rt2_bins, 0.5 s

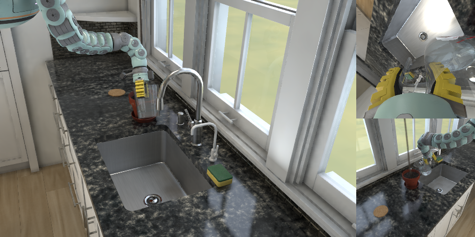R 489 222 444, 30 -42 -86, -16 86 -48, 48. Camera 1072 -987 1074, -29 83 -48, 94 34 4

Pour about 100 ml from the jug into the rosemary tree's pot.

0 138 140 144 108 134 186 144
